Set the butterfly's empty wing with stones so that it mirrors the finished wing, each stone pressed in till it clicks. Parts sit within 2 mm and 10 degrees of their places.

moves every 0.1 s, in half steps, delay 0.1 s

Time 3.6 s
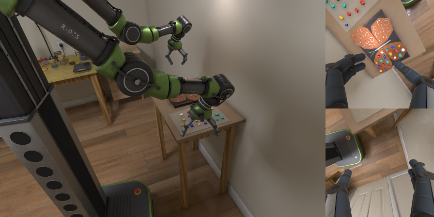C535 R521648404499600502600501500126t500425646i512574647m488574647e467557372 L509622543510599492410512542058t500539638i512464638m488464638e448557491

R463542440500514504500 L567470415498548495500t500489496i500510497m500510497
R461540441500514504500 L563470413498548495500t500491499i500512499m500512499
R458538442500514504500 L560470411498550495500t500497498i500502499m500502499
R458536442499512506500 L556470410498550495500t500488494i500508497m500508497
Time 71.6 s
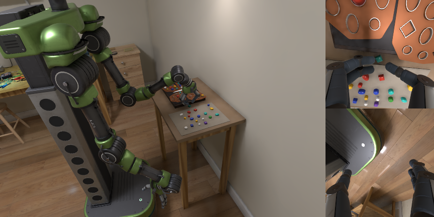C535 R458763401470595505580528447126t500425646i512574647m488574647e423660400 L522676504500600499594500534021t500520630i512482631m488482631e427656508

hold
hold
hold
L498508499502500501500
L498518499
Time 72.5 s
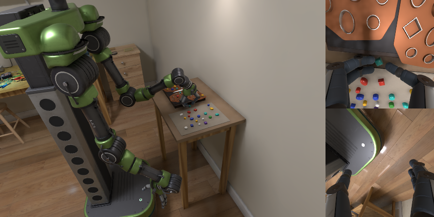C535 R458763401470595505580528447126t500425646i512574647m488574647e423660400 L522680504500600500594500534021t500520630i512482631m488482631e426657508

hold
hold
hold
Lt500496500i500505499m500505499
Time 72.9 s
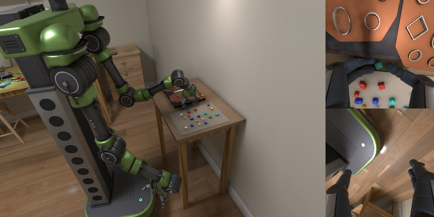C535 R458763401470595505580528447126t500425646i512574647m488574647e423660400 L522682504500600500594500534020t500520629i512482631m488482631e425657508

Lt500495500
Li500505500m500505500
Lt500496500i500504500m500504500
Lt500499500i500501500m500501500
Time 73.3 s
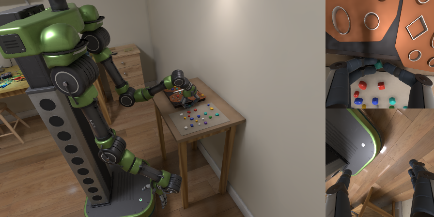C535 R458763401470595505580528447126t500425646i512574647m488574647e423660400 L522682504500600500594500534012t500515629i512487631m488487631e425657508

Lt500498499i500501499m500501499
hold
Li500502499m500502499
Lt500498500i500501500
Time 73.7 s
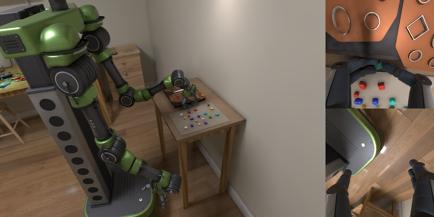C535 R458763401470595505580528447126t500425646i512574647m488574647e423660400 L522682504500600500594500534010t500514628i512488630m488487630e425657508

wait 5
L498498499
L498494499
L498488499
L497480501
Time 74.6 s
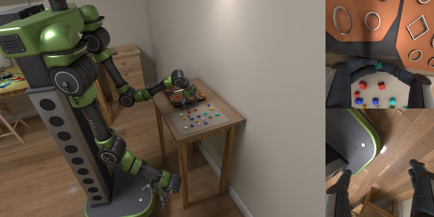C535 R458763401470595505580528447126t500425646i512574647m488574647e423660400 L522681504500600500594500534009t500514629i512488630m488487630e426657508

L497476501
L497472501
L499466502500498500500
L502458513499496502500
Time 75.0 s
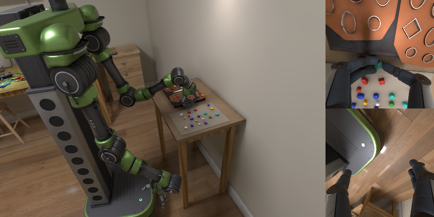C535 R458763401470595505580528447126t500425646i512574647m488574647e423660400 L522677504500600500594500534009t500514629i512488630m488487630e427656508

L504452527499490502500
L508456545498486504500
L510466559497482505500
L511482569497480505500
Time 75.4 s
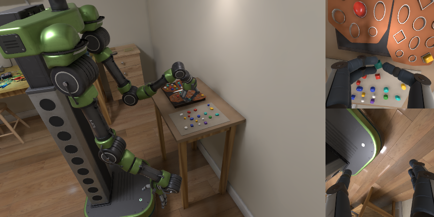C535 R458763401470595505580528447126t500425646i512574647m488574647e423660400 L523670510498600499591502541009t500514629i512488630m488487630e432654509

L511498571499480506500
L510508564499480506500
L506508553497482505500
L505506539498486504500
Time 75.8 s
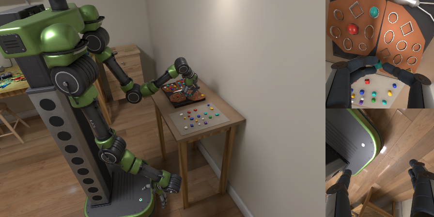C535 R458763401470595504580528447126t500425646i512574647m488574647e423660400 L525670519495600498587506550009t500514629i512488630m488487630e435653511

L503502524499490502500
L501502512
hold
L497500501
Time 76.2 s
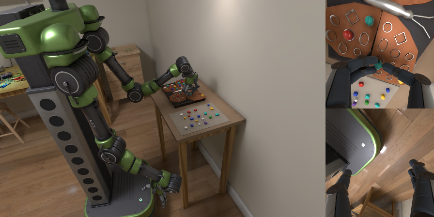C535 R458763401470595504580528447126t500425646i512574647m488574647e423660400 L526671524494600496584507554009t500514629i512488630m488487630e437652513

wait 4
L500506500
L499510502498498499500
L497514501
L497514501
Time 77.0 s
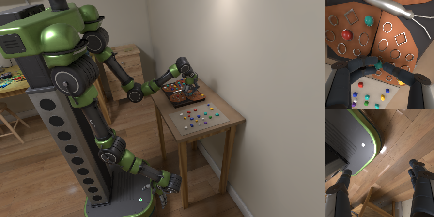C535 R458763401470595504580528447126t500425646i512574647m488574647e423660400 L526672524494600496583507555009t500514629i512488630m488487630e436653513

L498512499
L500510500
L498506499
L498504499
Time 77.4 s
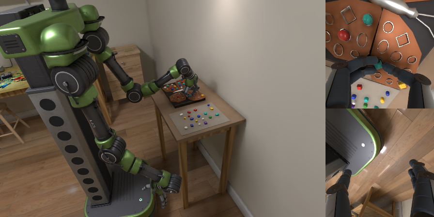C535 R458763401470595504580528447126t500425646i512574647m488574647e423660400 L526674524494600496583507555009t500514629i512488630m488487630e436653513

Lt500499500m500501500
Lt500501500i500499500m500499500
Lt500503500i500498500m500497500
Lt500504500i500496500m500496500
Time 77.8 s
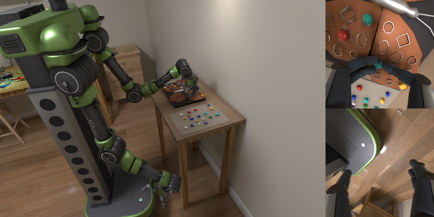C535 R458763401470595504580528447126t500425646i512574647m488574647e423660400 L526674524494600496583507555010t500514629i512488630m488487630e435653513

hold
Li500497501
Lt500503501
Li500498501
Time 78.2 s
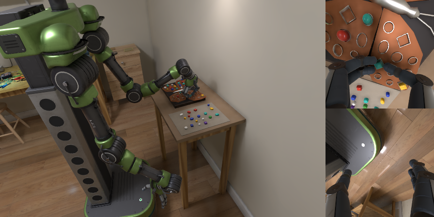C535 R458763401470595504580528447126t500425646i512574647m488574647e423660400 L525675524494600496583507555015t500516628i512485629m488484630e435653513

Lt500503501
Li500497501
Lt500504502i500497502
hold
Li500500501
Lt500504502i500501500
L500492500t500505502
L502478501498500504500i500501499
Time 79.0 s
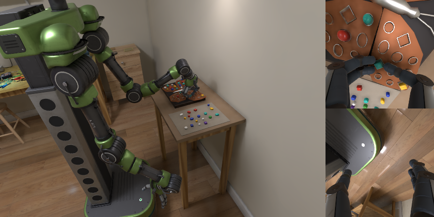C535 R458763401470595504580528447126t500425646i512574647m488574647e423660400 L525675524494600496583507555016t500517628i512483631m488484630e435653513

L495468497496500507500
L480466490492500512500t500501501i500500499
L470476484491500513500t500498499i500499500
L470488484492500512500t500497499
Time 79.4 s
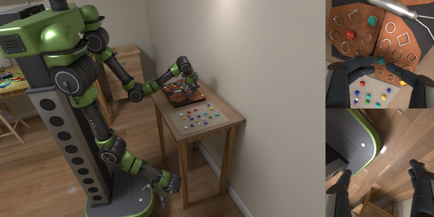C535 R458763401470595504580528447126t500425646i512574647m488574647e423660400 L524670523490599493583512555020t500521630i512484630m488484630e438652513

L477500488
L488512494
L495520497
L499524502
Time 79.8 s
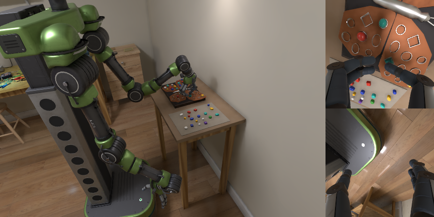C535 R458763401470595504580528447126t500425646i512574647m488574647e423660400 L521671521486599490582517555017t500518629i512483630m488484630e437652513

L501526503
L501530503t500502502
L501530503
L499528502t500506505
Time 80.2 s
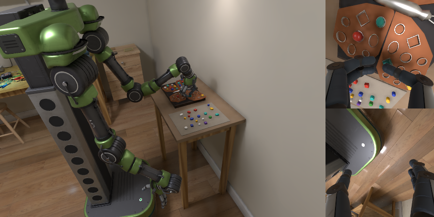C535 R458763401470595505580528447126t500425646i512574647m488574647e423660400 L522673521487599491582516555012t500513624i512483630m488484630e437652513

Lt500508507
Lt500510509
L493510496t500512510
L488488494t500514511
L492474498t500515512
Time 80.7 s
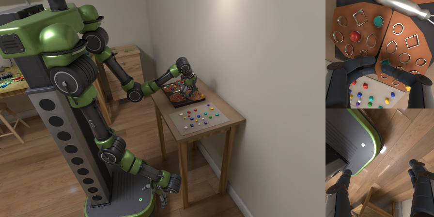C535 R458763401470595505580528447126t500425646i512574647m488574647e423660400 L522673521487599491582516555012t500512625i512483630m488484630e437652513

L503472508t500515510
L512478515
L516488517
L511492513t500495496
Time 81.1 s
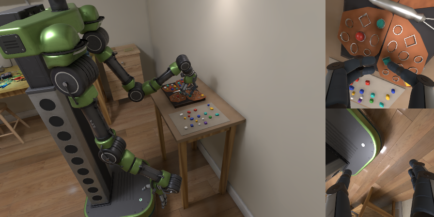C535 R458763401470595504580528447126t500425646i512574647m488574647e423660400 L522669522486599490582517555027t500527636i512483630m488484630e440651514

Lt500491494
hold
hold
L510500489501496498500
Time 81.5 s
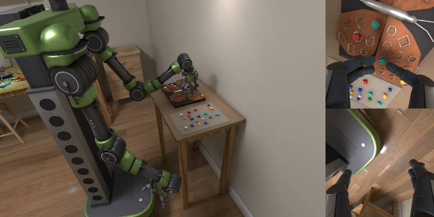C535 R458763401470595504580528447126t500425646i512574647m488574647e423660400 L524668524486599490582517555019t500520631i512483630m488484630e441651514

L521500477502490496500t500499499
L537498459505484496500
L551498445505480494500
L563498431506476492500
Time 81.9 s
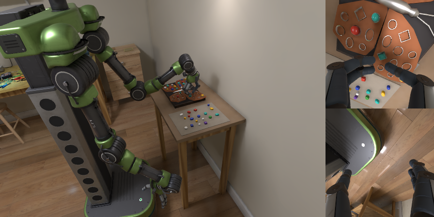C535 R458763401470595504580528447126t500425646i512574647m488574647e423660400 L528668519488599491579515560018t500518629i512483630m488484630e444649512

L572498422506476492500
L576498418507474490500
L577500416509476491500
L573514421509474491500
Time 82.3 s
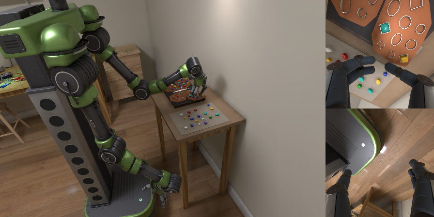C535 R458763401470595504580528447126t500425646i512574647m488574647e423660400 L540669507493600493570509571018t500518629i512483630m488484630e453643505

L565528428508476493500
L554536440508476493500
L542536454505480494500
L530526468505482494500
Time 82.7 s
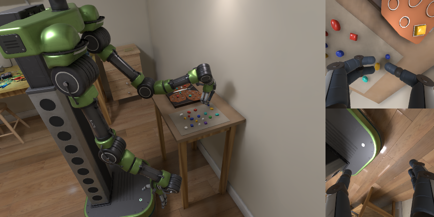C535 R458763401470595504580528447126t500425646i512574647m488574647e423660400 L550672496497600497561504579018t500518629i512483630m488484630e459638500

L517518480505488496500
L508510488
L502504496501496498500
hold
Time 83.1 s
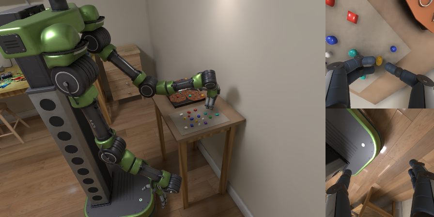C535 R458763401470595505580528447126t500425646i512574647m488574647e423660400 L554676492499600500554500584018t500518629i512483630m488484630e462635496

hold
hold
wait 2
L497506501500498500500
L497514501500496500500
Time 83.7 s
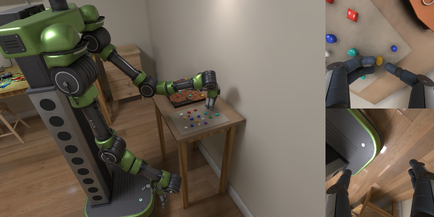C535 R458763401470595505580528447126t500425646i512574647m488574647e423660400 L554677491500600500554500584018t500518629i512483630m488484630e462635496

L497522501
L498524499498496499500
L498520499
L499514502
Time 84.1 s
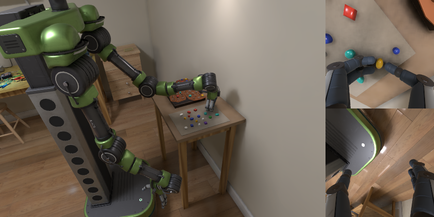C535 R458763401470595505580528447126t500425646i512574647m488574647e423660400 L554680491500600500552500586018t500518629i512483630m488484630e462635496

L499508502500500500500
hold
hold
Lt500497501i500504500m500504500
Li500505500
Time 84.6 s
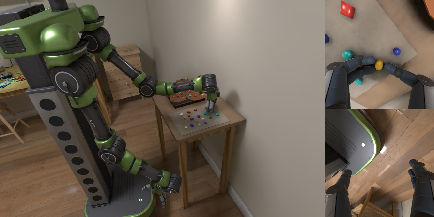C535 R458763401470595505580528447126t500425646i512574647m488574647e423660400 L555681492500600500551500586017t500517628i512483630m488484630e462635496

Lt500496501i500505500m500504500
Lt500496501i500504500m500504500
Lt500499500i500501500m500501500
Li500501499
